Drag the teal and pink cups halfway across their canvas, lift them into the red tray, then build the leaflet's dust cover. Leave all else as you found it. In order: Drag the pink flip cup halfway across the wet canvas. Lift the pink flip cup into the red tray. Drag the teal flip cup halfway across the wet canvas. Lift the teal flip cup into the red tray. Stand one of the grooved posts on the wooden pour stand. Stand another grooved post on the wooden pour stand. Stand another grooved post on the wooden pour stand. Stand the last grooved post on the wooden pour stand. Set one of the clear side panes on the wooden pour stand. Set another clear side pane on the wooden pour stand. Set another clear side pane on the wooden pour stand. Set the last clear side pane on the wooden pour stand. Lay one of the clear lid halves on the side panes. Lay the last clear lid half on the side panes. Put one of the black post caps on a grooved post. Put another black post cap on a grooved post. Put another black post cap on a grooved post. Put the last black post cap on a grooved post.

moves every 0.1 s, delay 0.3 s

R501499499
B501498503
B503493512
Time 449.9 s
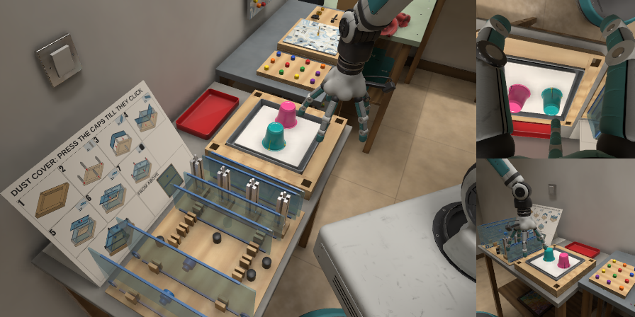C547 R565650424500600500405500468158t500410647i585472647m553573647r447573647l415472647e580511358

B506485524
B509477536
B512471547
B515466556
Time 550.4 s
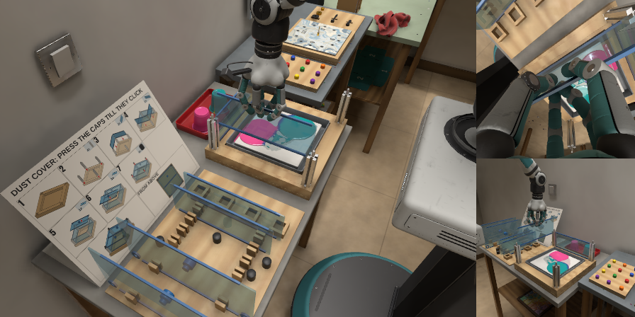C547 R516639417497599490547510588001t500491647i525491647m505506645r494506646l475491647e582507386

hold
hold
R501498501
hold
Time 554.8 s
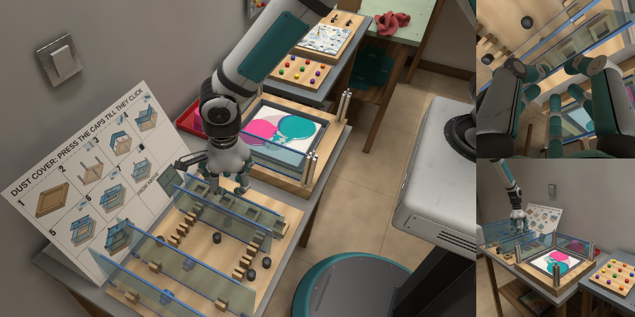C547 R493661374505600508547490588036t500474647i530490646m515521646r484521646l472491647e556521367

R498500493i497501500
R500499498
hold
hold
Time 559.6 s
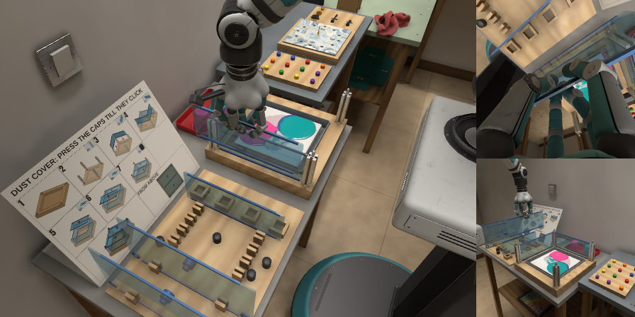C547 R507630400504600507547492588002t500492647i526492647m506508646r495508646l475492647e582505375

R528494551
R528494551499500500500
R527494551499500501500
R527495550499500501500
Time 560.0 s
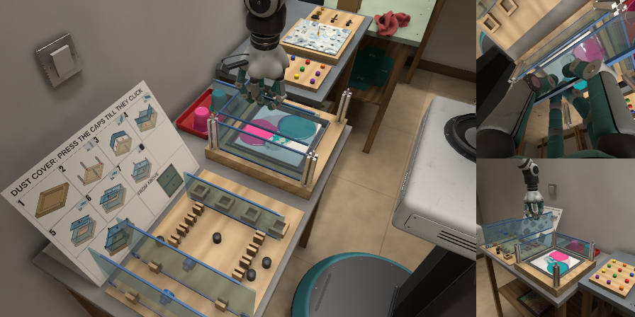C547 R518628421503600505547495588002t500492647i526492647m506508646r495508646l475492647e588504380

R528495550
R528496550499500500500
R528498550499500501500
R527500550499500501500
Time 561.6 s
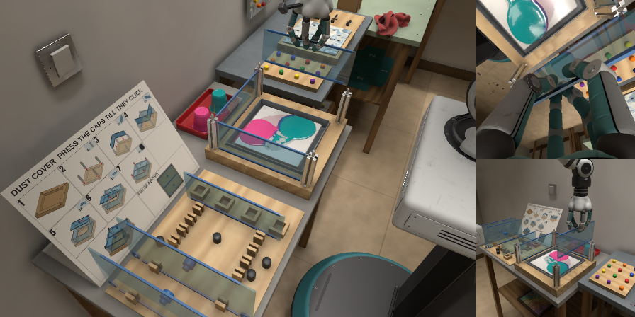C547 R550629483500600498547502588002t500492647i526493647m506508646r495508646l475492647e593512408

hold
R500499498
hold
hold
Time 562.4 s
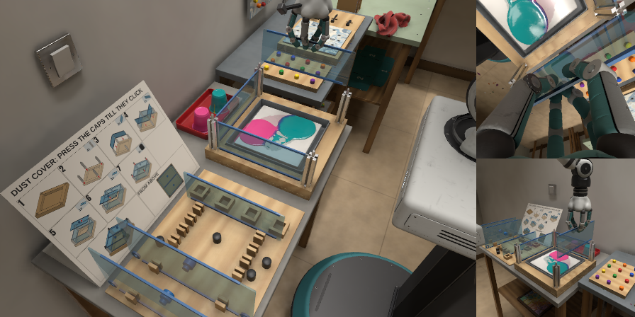C547 R550629483500600499547501588002t500492647i526493647m506508646r495508646l475492647e592512408

R500510499
R501511498
R502511499
R501510499501500500500
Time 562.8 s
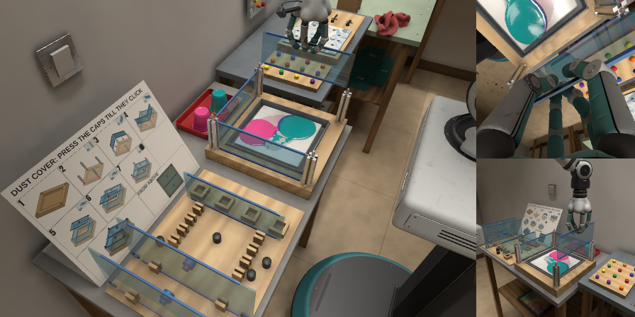C547 R550633482501600500547500588002t500492647i526493647m506508646r495508646l475492647e592513409

R501509499
R501507499
R501505500
hold
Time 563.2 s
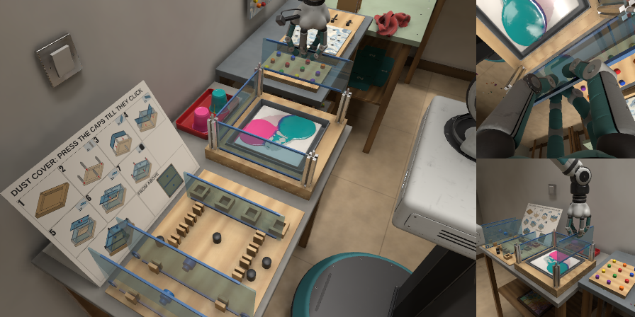C547 R550638482501600500547499588002t500492647i526493647m506508646r495508646l475492647e590514410

hold
R501499499
hold
hold
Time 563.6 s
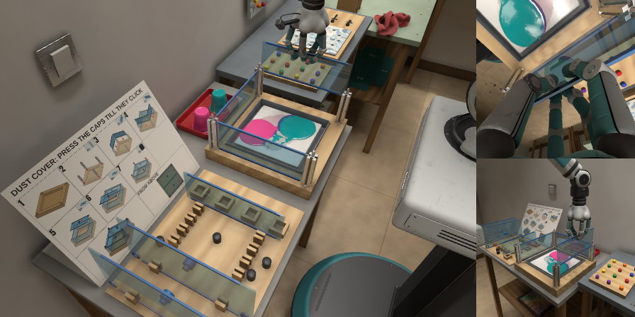C547 R550639482501600500547499588002t500492647i526493647m506508646r495508646l475492647e590515411

R501504499
R501511499
R501521499
R501529499
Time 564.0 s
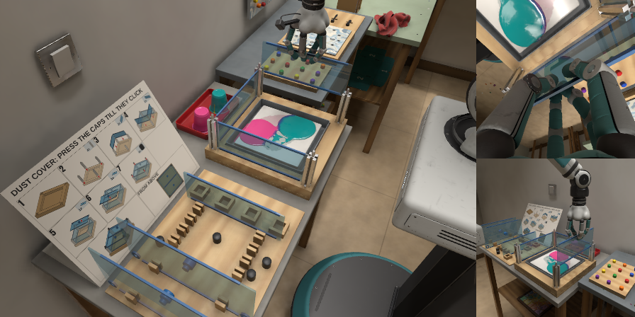C547 R550640482501600501547499588002t500492647i526493647m506508646r495508646l475492647e590515411

R501535499
R501536499
R501530499
R501522499
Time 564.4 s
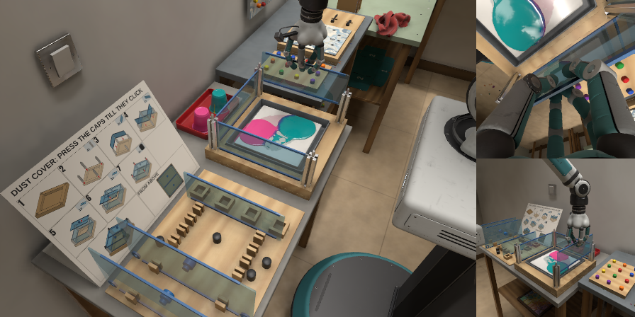C547 R550654482501600500547499588002t500492647i526493647m506508646r495508646l475492647e587520417

R501513499
R501507500
R500502500
hold
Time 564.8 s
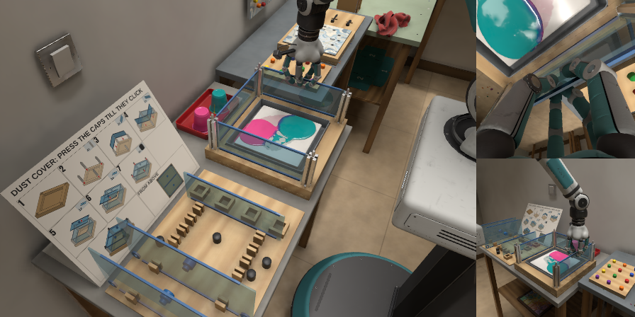C547 R550662482501600500547499588002t500492647i526493647m506508646r495508646l475492647e584525421

hold
hold
R501498499t500499500i500499500m495495497r504494497l500500499
Rt500501500i499500500m500499500r500499500l501500500
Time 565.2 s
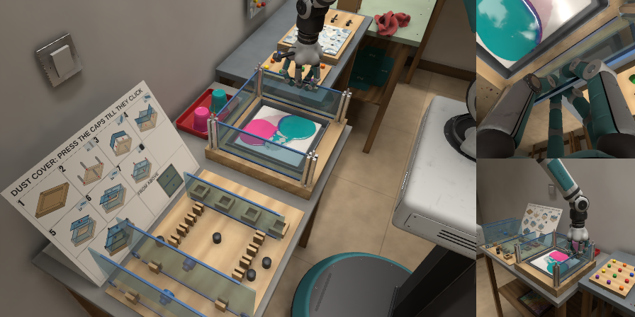C547 R550663482501600500547499588002t500492647i526493647m506508646r495508646l475492647e584526422

Rt500500499i501500500m501500500r499500500l499500500
Rt500500499m501501500r499501500
R500498498i502501500m500501499r500501499l498501500
R500495498t500499500i502501500m500501499r500501499l498501500
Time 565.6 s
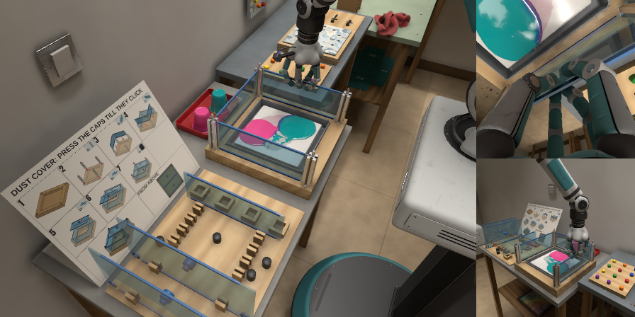C547 R550663482501600501547499588005t500491648i526491647m507509647r494508647l475491648e584526422

R500488498t500495500i506500500m503504499r497504499l494500500
R499480496t500489500i509498499m506509499r493510499l491498499
R496475489t500485500i510497499m508511500r491512500l491497499
R492474481i506497500m505508501r494508501l495498500
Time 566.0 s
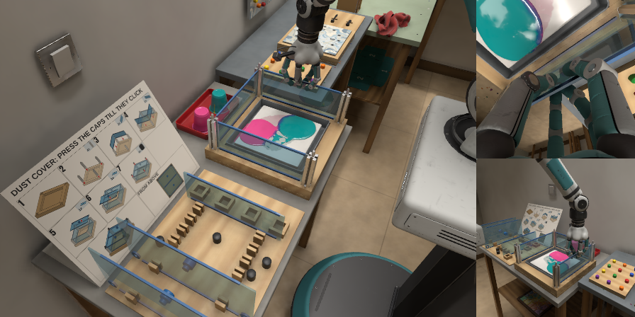C547 R550661482501600500547499588009t500489647i528491647m509511646r493511646l472491648e585524420

R486479470i501499500l499499500
R481485461i498500500l502500500
R477490454i497501500
R476493452i497501500l503501500
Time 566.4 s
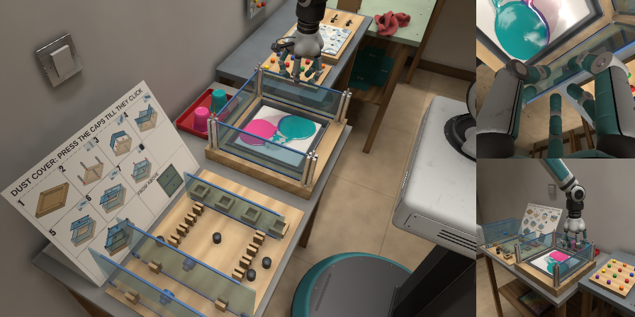C547 R545651472501600501547499588035t500474647i536489647m515521646r485521646l465489647e586517412

R477497451i497501500l503501500
R477500451i497501500l503501500
R476502451i497501500l503501500
R476503451l503501500
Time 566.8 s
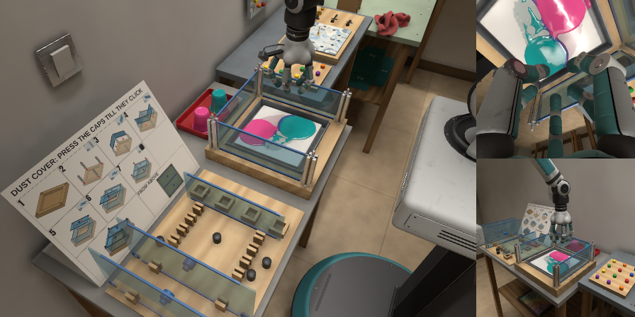C547 R535649452501600501547499588036t500474647i533490647m515521646r485521646l468489647e583512402

R477504451500500500500i497501500l503501500
R477504452l503501500
R477504452i497501500l503501500
R476505452i497501500l503501500
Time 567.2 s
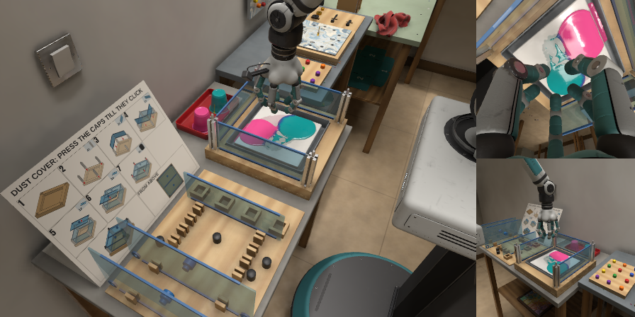C547 R526650434501600502547498588036t500474647i530490647m515521646r485521646l471490647e579511393

R477505452i497501500
R477506452i497501500l502501500
R477507452
R477510453
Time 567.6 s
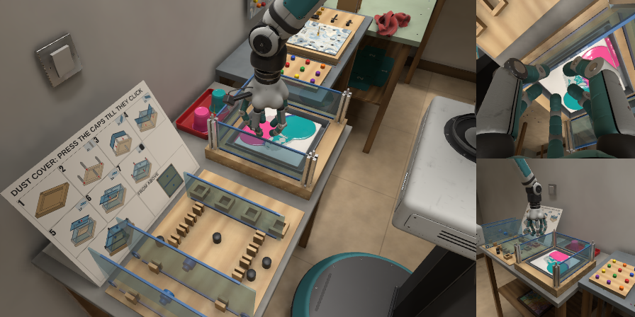C547 R515652413502600502547498588036t500474647i527492647m515521646r485521646l474491647e573511385

R478512454
R479514455
R480512459500501501500
R483511465
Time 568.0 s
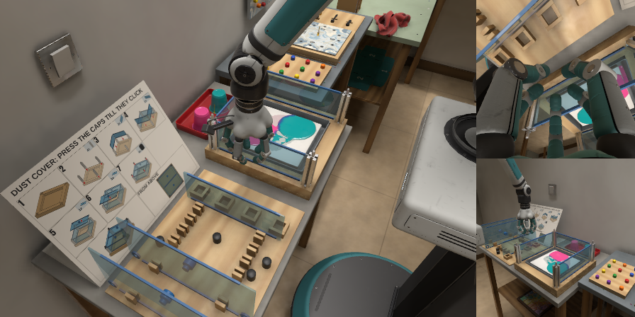C547 R505657392502600502547498588036t500474647i525492647m515521646r485521646l475492647e566514377

R489507475
R494504485
R498501493
hold
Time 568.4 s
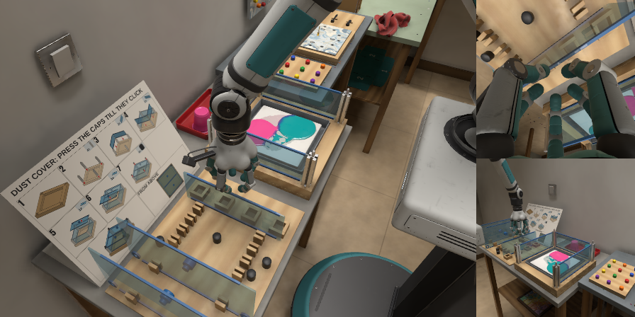C547 R497662376501600502547497588036t500474647i525492647m515521646r485521646l475492647e559518370

hold
R501499501
hold
hold
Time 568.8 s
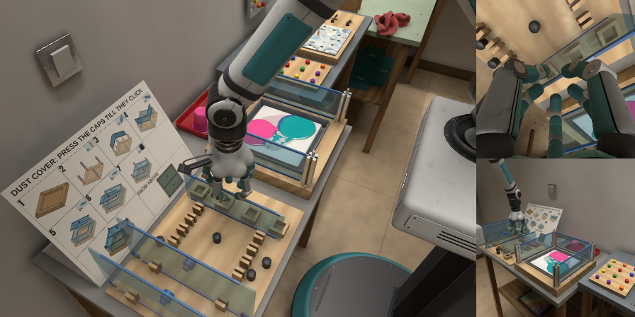C547 R496662375501600502547498588036t500474647i525492647m515521646r485521646l475492647e558519370

R502499501
R502499502
hold
hold
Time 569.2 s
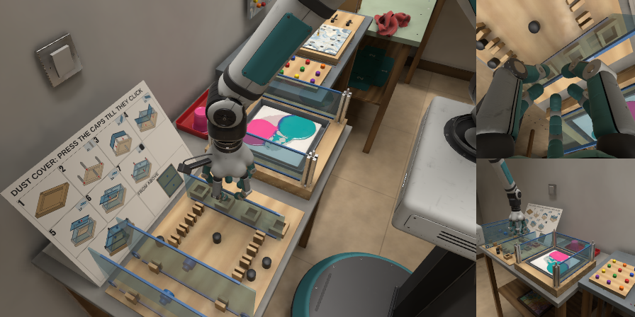C547 R496662376501600502547498588036t500474647i525492647m515521646r485521646l475492647e558519370

hold
R501503500
R501507500
R502510501
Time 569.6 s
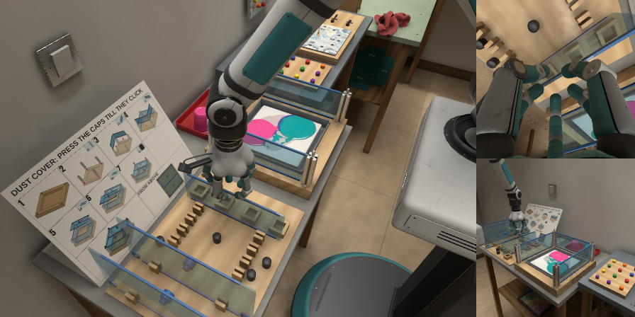C547 R496662376501600502547498588036t500474647i525492647m515521646r485521646l475492647e558519370

R502512501
R502511501
R501508501
R502507502
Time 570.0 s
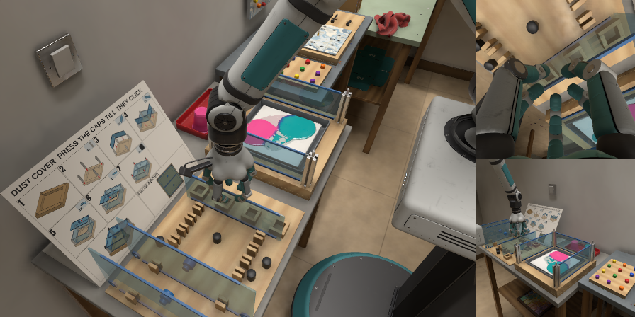C547 R497667376501600502547498588036t500474647i525492647m515521646r485521646l475492647e556521370

R502507502
R502506501
R501504501
R502502501
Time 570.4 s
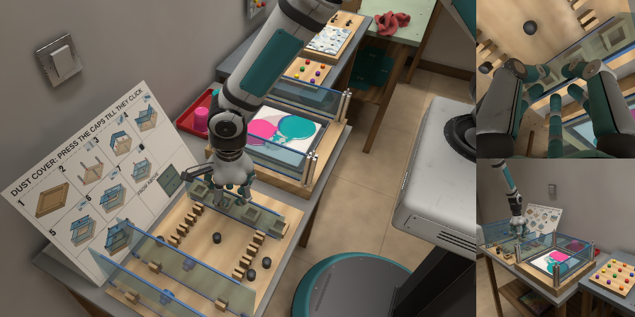C547 R497670376501600502547498588036t500474647i525492647m515521646r485521646l475492647e554523371

hold
hold
hold
Rt500513501m495493500r505493500
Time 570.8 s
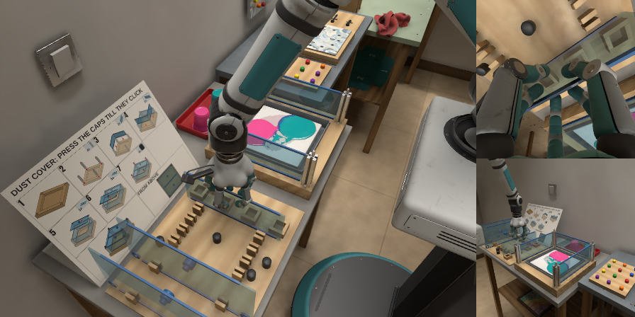C547 R497672377501600502547498588036t500474647i525492647m515521646r485521646l475492647e553524371

hold
Rt500515499m494492500r506492500
Rm493491497r507490497
Rm492490496r508489496
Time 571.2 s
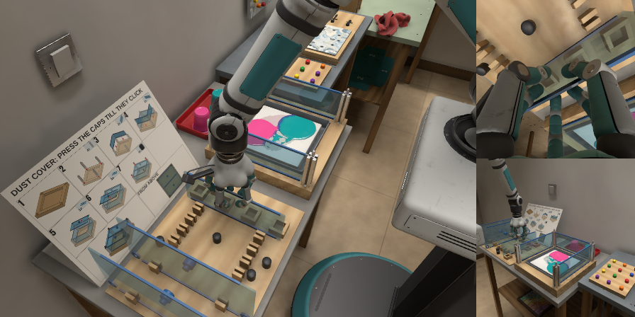C547 R497672377501600502547498588023t500483648i525492647m512516647r488517647l475492647e553524371

Rm492489494r508489494
Ri501500500m492489494r509488493l499500500
Rt500502499m491489493r509489492l498502499
Rt500504498i501503499l498503499
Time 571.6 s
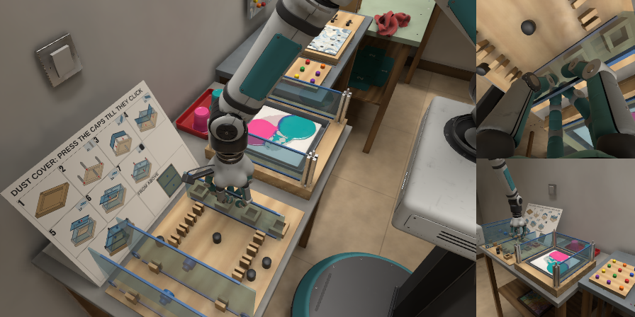C547 R497672377501600502547498588004t500491647i525491647m507508645r493508645l476491647e553524371

Rt500506496i501506499l498506499
Rt500508495i501508499m491492493r510492493l498508499
Rt500509494i501510499l499510499
R501498500
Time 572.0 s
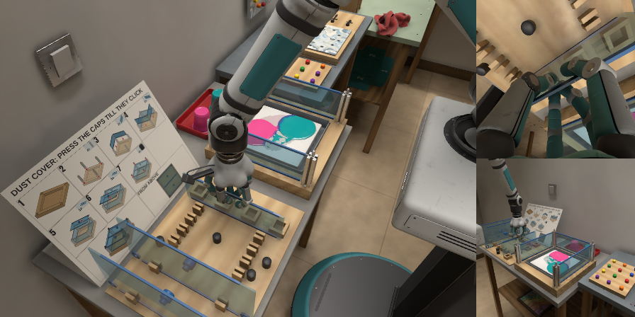C547 R497672377501600502547498588002t500490647i525490646m506506645r494506645l475490646e553524371

R501495500
R501491500
R501482500
R502472500500499500500
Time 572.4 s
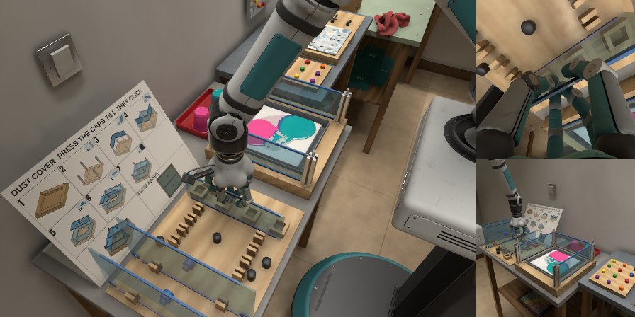C547 R497671376501600502547498588002t500492646i525492646m506507646r494507646l475492646e553524371

R505461503500496500500
R510455507499494499500
R516452512499490499500
R521452517500486499500
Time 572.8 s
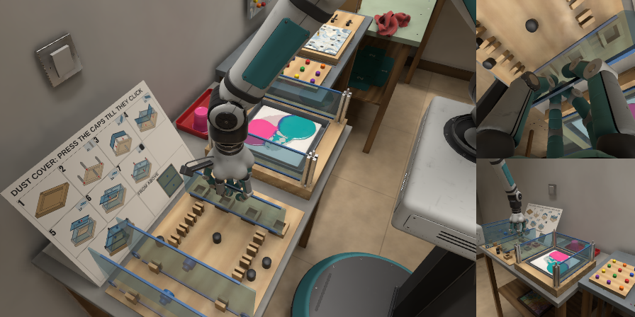C547 R498658377501600502544498590002t500492646i525492646m506508646r494508646l475492646e560518370

R525452520500484499500
R527454521499484499500
R528458523499483499500
R528464523500482499500
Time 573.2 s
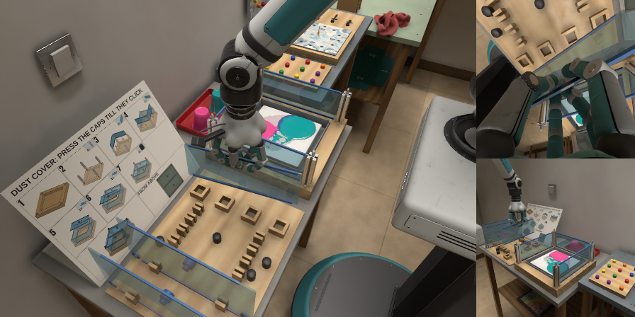C547 R505641383502600501528498596002t500492646i525492646m506508646r494508646l475492646e577507371

R529472524500481499500
R530479524499481499500
R530484525499481499500
R530486524499481499500
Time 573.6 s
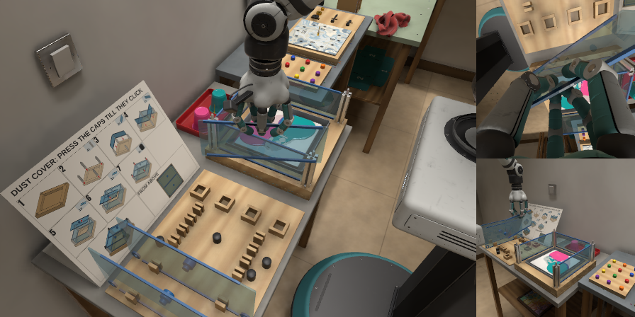C547 R519625394502600501498499600002t500492646i525492646m506508646r494508646l475492646e594501371

R530487524500481499500
R530487525500481499500
R531487525499480500500
R531488525499480500500
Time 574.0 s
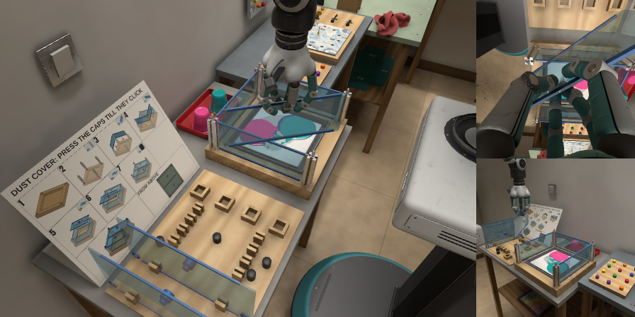C547 R531619404503600500471501596002t500492646i525492646m506508646r494508646l475492646e605499370

R530490524500481499500
R530493524500481499500
R530501524499480499500
R530509525499480499500
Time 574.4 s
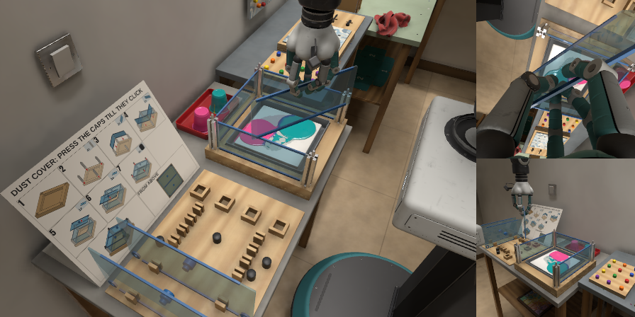C547 R543615414503600500445502583002t500492646i525492646m506508646r494508646l475492646e613498367

R530518525499481499500
R529524524499481500500
R527525522500482500500
R523521519500485500500
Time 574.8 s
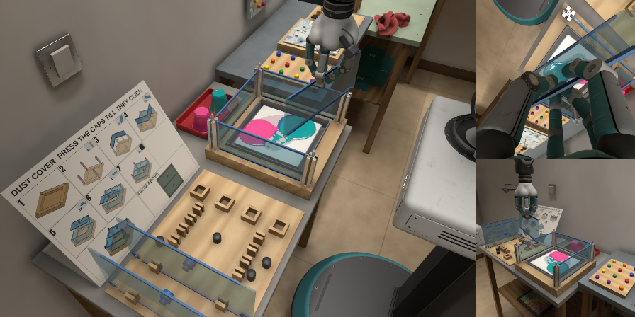C547 R556620425504600498424504564002t500492646i525492646m506508646r494508646l475492646e614498368

R517515513500490499500
R510509508500493499500
R505503504
hold
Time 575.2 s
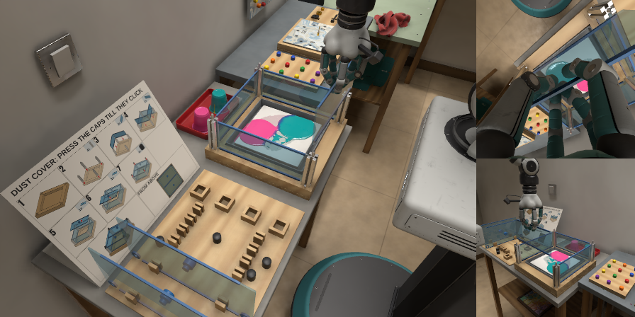C547 R564628431504600498413504549002t500492646i525492646m506508646r494508646l475492646e610498373

hold
hold
hold
hold
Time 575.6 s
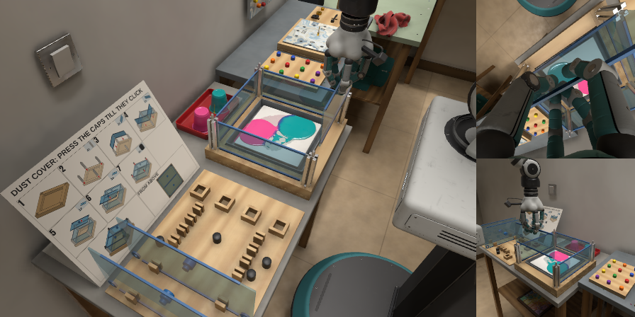C547 R565629432504600498412505547002t500492646i525492646m506508646r494508646l475492646e609498374

R500500499
hold
hold
hold
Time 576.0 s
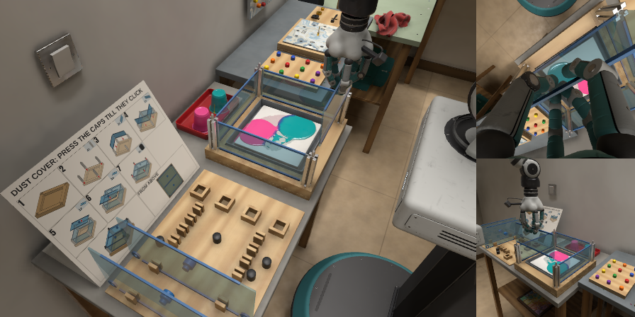C547 R565629432504600498412505547002t500492646i525492646m506508646r494508646l475492646e609498374

R502500500501500503500
R502502500502500505500
R502503499502500505500
R502502499502501505500
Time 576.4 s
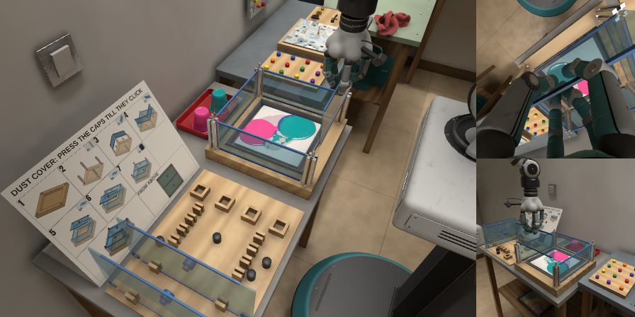C547 R565629432503600499412503547002t500492646i525492646m506508646r494508646l475492646e610498373

hold
hold
hold
R500503501
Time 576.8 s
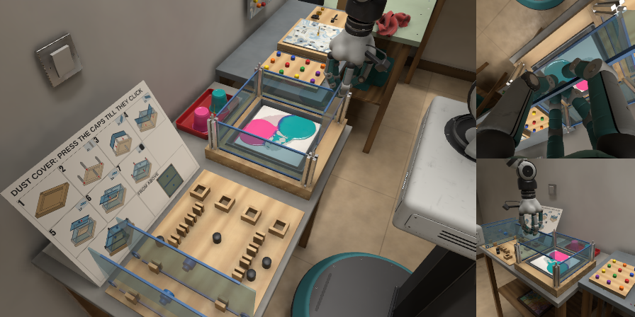C547 R565630432497600501412496548002t500492646i525492646m506508646r494508646l475492646e612498371

R501507501
R501510501
R501511500
R501511500
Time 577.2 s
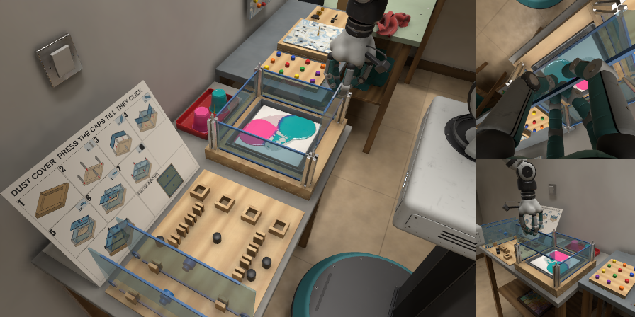C547 R565632432497600501412496547002t500492646i525492646m506508646r494508646l475492646e611498373

R501510500
R501508500
R501506500
hold
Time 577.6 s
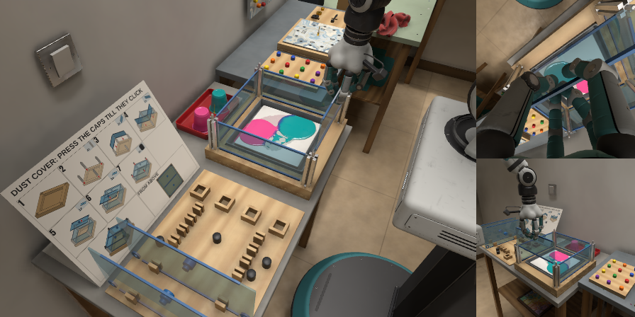C547 R565637432497600501412496547002t500492646i525492646m506508646r494508646l475492646e608499376

hold
hold
R500504499
R500511499500499501500
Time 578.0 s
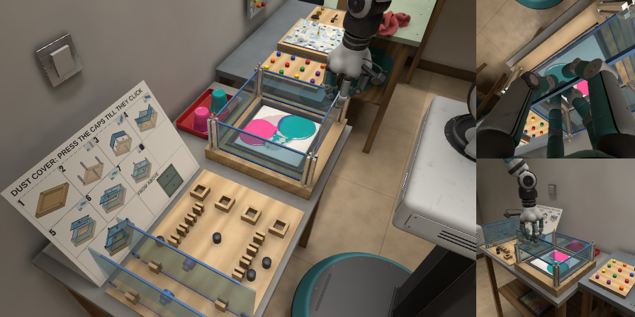C547 R566639432497600501412496547002t500492646i525492646m506508646r494508646l475492646e607499378

R500522499
R501530500
R501536500
R501536500
